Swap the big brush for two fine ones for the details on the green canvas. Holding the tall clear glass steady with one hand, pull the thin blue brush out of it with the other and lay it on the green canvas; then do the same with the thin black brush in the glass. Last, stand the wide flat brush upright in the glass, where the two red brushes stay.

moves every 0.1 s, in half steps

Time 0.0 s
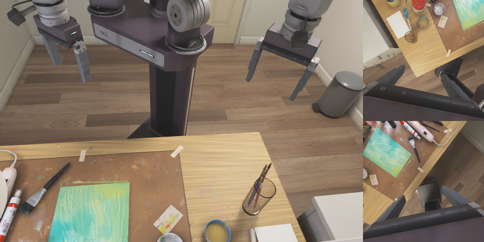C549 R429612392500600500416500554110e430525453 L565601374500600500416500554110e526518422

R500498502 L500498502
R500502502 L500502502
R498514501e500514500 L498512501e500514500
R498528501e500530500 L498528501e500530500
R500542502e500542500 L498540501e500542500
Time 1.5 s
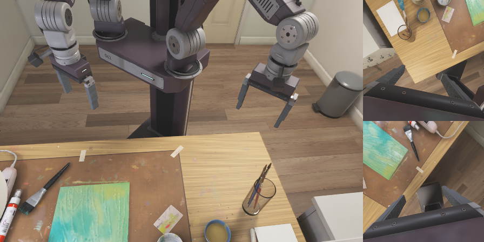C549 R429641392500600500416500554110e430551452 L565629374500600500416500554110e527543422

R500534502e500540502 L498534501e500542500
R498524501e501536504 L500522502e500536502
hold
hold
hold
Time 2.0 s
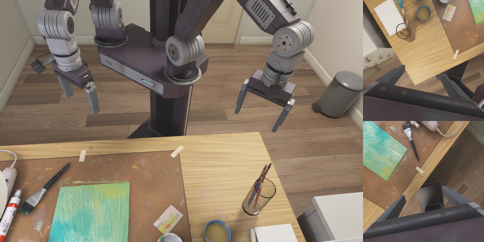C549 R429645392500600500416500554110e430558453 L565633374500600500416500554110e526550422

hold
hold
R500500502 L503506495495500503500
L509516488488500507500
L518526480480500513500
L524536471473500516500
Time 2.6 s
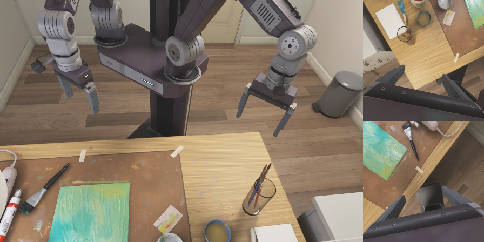C549 R429645392500600500416500554110e430558453 L567636371494600492416499554110e530551421

L527540466468500519500
L527540466468500519500
L529538466468500519500
L529538466468498519500
L530538464466498518500
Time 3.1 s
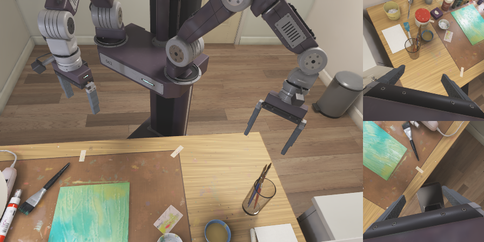C549 R429645392500600500416500554110e430558453 L575647361477591466416499554110e544558418

L528540464466500520500
L525544467466500520500
L522548469468500519500
L519556468468500519500
L512564470468500521500
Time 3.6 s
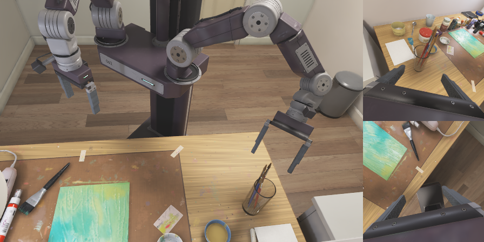C549 R429645392500600500416500554110e430558453 L582660352461572442416499555110e562574416

L505572472468498519500
L500574475471498517500
L494562482476498512500
L492544490483500508500
L495520497493500504500
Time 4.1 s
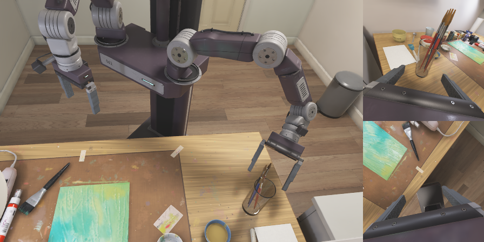C549 R429645392500600500416500554110e430558453 L583677347453551428416500555110e573597414

hold
L498498501
hold
hold
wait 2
L496496501
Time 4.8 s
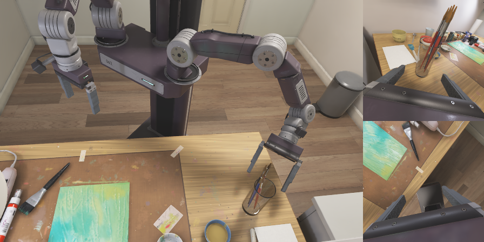C549 R429645392500600500416500554110e430558453 L582678346453550427416500554110e574598414

hold
hold
hold
L492508490
L482518475500500500493
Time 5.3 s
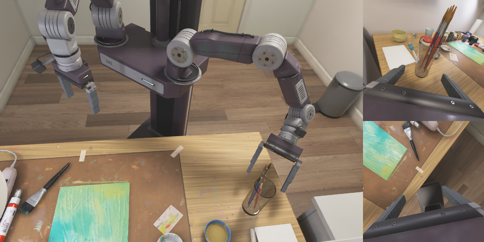C549 R429645392500600500416500554110e430558453 L582678346453550427416500555110e573598414

L472524456
L463526443500500500483
L462518445
L468506455500498500491
L479500470
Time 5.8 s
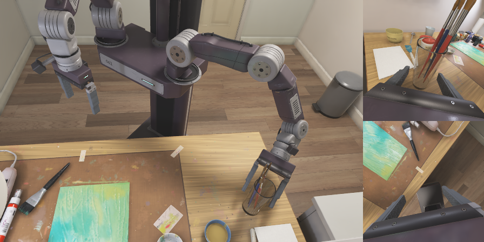C549 R429645392500600500416500554110e430558453 L574684334452550428416500555084e570602405

L486498482
L494498492
hold
hold
L498496501498500500484
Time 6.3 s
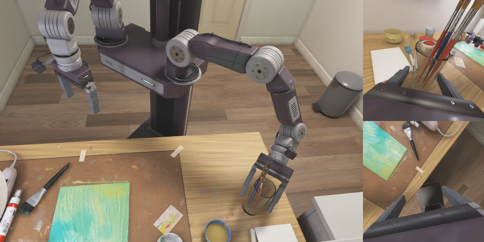C549 R429645392500600500416500554110e430558453 L572684330453550427416499554084e569602403

hold
hold
L500498502
L500498502500500500485
hold
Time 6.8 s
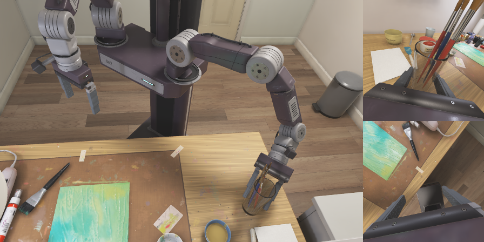C549 R429645392500600500416500554110e430558453 L572684330453550427416500554060e569602403

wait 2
R502498500500504498500 L500494502
R511498499500508494500 L498486501500500500490
R520496495501516488500 L487476503500504500500
R529494491503526482500 L469472509500512500500
R534494488504530478500 L448476516500520500500
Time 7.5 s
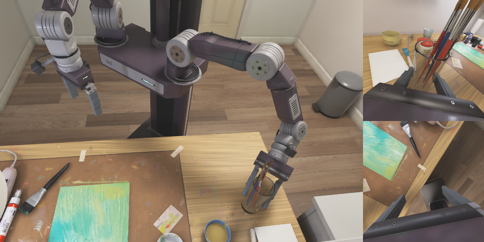C549 R432644391506600501421504562110e430559451 L570681330452550428417500556060e568599403

R536494487504530476500 L431484521500526500500
R538494487504532476500 L417492526500532500500
R538492487502532476500 L406496528500538500500
R538492487502532476494 L401496531500540502500
R536492487504532478500 L399496532500538502500
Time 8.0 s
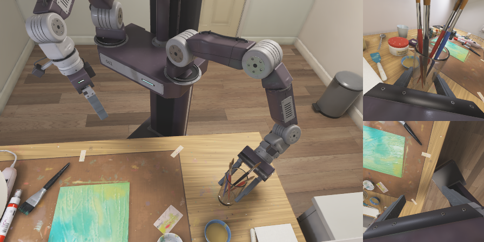C549 R442643387527596499445516582110e428561449 L550679336434551444435500576060e563595399

R536492487504532478487 L399496532500538500500
R538492487502532476500 L401496531500540500500
R536492487502532476493 L403496533500540502500
R537490485502532476500 L403496533498540501500
R537490485504530476493 L407496532498538500500
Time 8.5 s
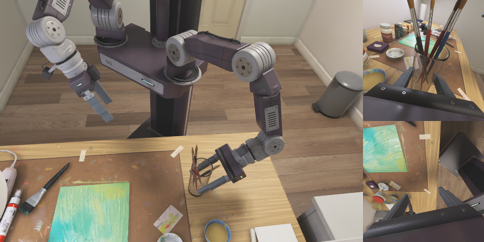C549 R454641382547588490479522595090e427561449 L521679344418550474470500595060e554592391

R537490485504530478500 L414498530500534500500
R537490485502532478493 L421498527500532502500
R536490487502532476500 L430498525500528502500
R535490486502532476493 L443500522500524500500
R535488484502532478500 L454506519500520500500
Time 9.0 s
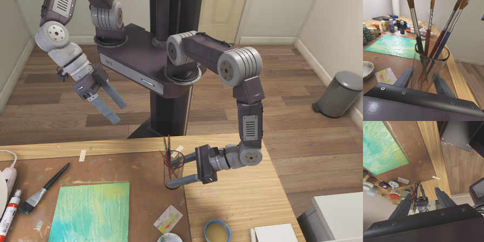C549 R464639377559577477512519597069e428559451 L501680351414550497497500600060e543592383

R535488484504532478492 L465510514500514500500
R535490484504532476500 L479512509500508502500
R535490484502532476493 L490512506500504502500
R533490486502530478500 L497508503
R533488486502530478496 L500504502
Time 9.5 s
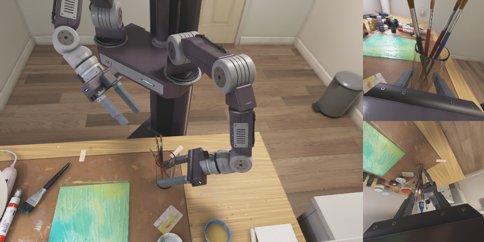C549 R472637372565566463540511591054e430558453 L496683353413550504505500600060e540595381

R533488484502532478500 L500502502
R528490487503528480500 L500500502
R521492491502520484500
R512494495501512490500
hold
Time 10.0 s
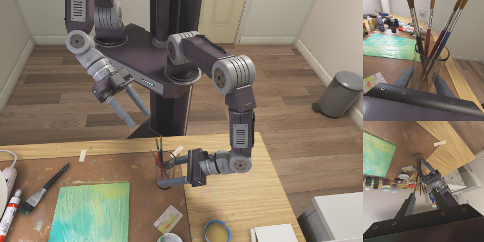C549 R479635368565556449561500579050e433557454 L496684353413550504505500600060e540596380

hold
hold
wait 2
R499496504500502500500
hold
R501498504500500500500
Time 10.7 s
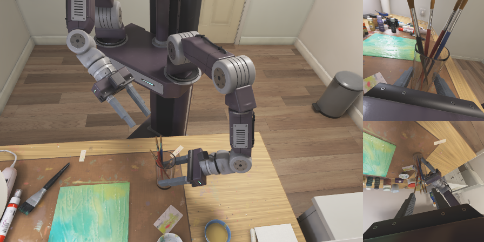C549 R480634368565556448563500578050e433557454 L496684353413550504505500600060e540596380

hold
hold
R503504503498504500463
R507512504496510499500
R515522506495516497500
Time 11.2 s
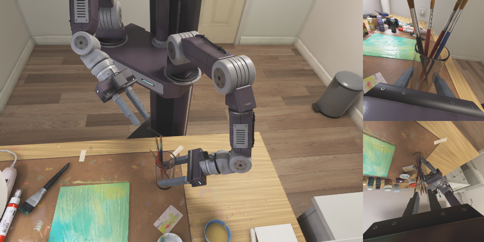C549 R481636369563554444566501575014e434557454 L496684353413550504505500600060e540596380

R521532505495520497500
R526540503495524497500
R528544497493524496500
R530544479494516499500
R535540461498508500500
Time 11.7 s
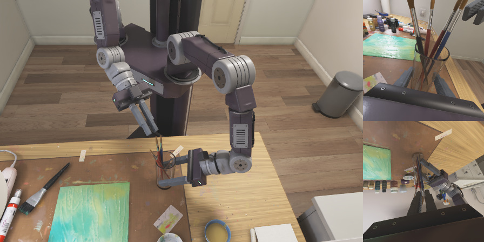C549 R489648366553550432578502562013e442561450 L496684353413550504505500600060e540596380

R534532457
R528524462
R520516472
R513508483
R506502493
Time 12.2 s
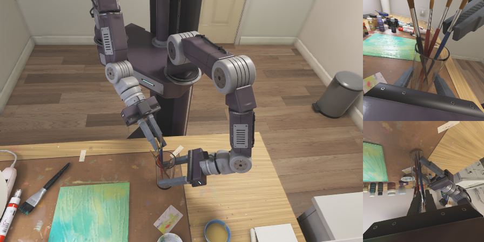C549 R495654358553550432579502562013e447569442 L496684353413550504505500600060e540596380

hold
hold
R498498501498500500487
hold
hold
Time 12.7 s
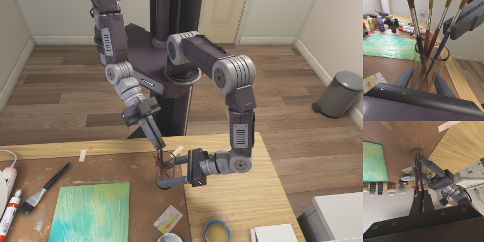C549 R495654357553550431579502562006e447569442 L496684353413550504505500600060e540596380

hold
hold
hold
R501486504
R500472506502500500500
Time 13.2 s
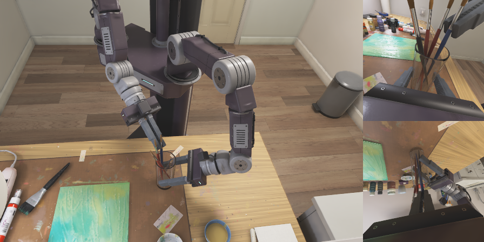C549 R495652358553550431579502562007e447569442 L496684353413550504505500600060e540596380

R499452506
R499434506
R498416508
R498404510
R496400507
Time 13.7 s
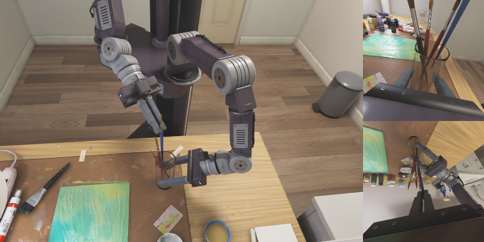C549 R495632359553550432579502562007e444559453 L496684353413549504505500600060e540596380

R496402507
R496408507
R498416508
R497422505
R499422506
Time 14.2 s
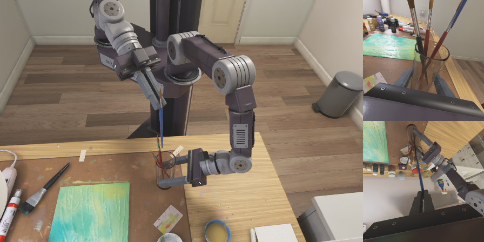C549 R494611360553550431579502562007e441552464 L496684353413549504505500600060e540596380

R498420508
R496422509
R494436507
R497456505
R499476504
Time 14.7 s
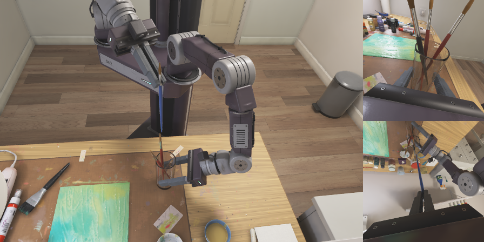C549 R494593362553550432579502562007e439550469 L496684353413549504505500600060e540596380

hold
hold
hold
hold
R494506500499498506500
R486516497495494511500
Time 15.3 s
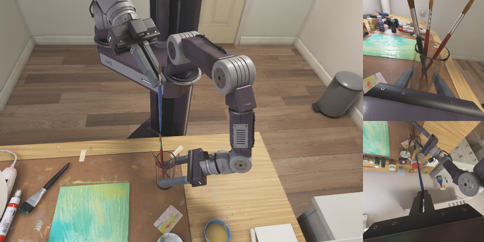C549 R493593361552551432578504563007e439550469 L496684353413549504505500600060e540596380

R480530491493488521500
R472540487491484529500
R469546486490484532500
R467548485490484532500
R467548485489482534500
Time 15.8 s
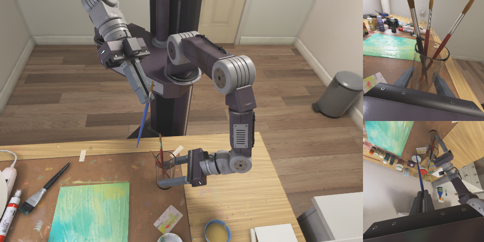C549 R486605357547559434563529572007e439552463 L496684353413549504505500600060e540596380

R469546484489482534500
R469548484490482532500
R467548485490482532500
R467546485490480532500
R469546486492480533500
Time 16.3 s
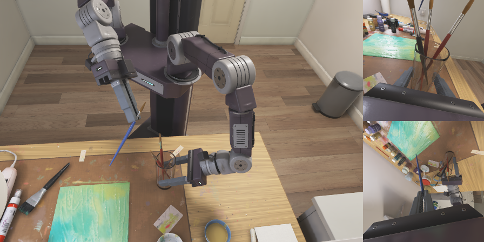C549 R477618352540566436537552577007e439556457 L496684353413549504505500600060e540596380

R467548485492482533500
R467546485492482533500
R469546486494480533500
R469546486494478533500
R469546486494478531500
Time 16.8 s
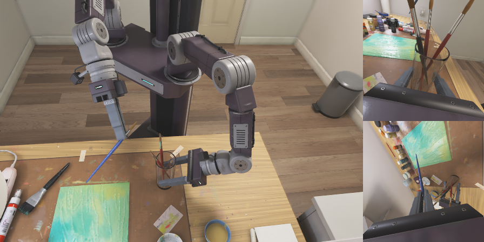C549 R470630348531572438507563577007e439560450 L496684353413549504505500600060e540596380

R467546485494480531500
R467546485496480532500
R469546486496478532500
R469546486496478532500
R467546485496478532500
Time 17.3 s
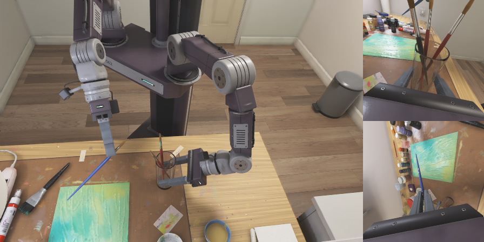C549 R461644342521578441470562572007e438567442 L496684353413550504505500600060e540596380

R467544485498478532500
R467544485498476532500
R467546485498476531500
R467546485500478531500
R469544486500478531500
